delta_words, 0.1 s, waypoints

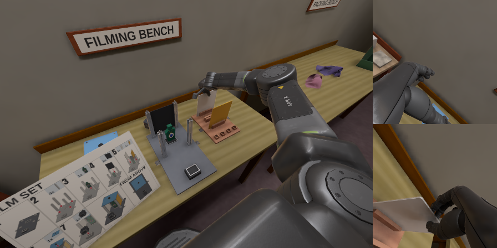R 129 516 755, 38 86 33, -51 -9 85, 9, tips 15 34 125, 23 60 126, 6 57 126, -10 40 66, -21 39 59. L -570 200 115, 32 34 89, 95 -12 -29, 96, tips 15 12 123, 21 -106 124, 4 -106 125, -13 -107 122, -28 -104 102. Base. Head -31 46. Camera 695, 0 72 69, 100 0 0

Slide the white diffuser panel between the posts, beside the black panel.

R down 2 ccw 1 close 5t500503500i500496500m500496500r500500500l500500499 L near 1 tipaway 0 B500500500 E503500
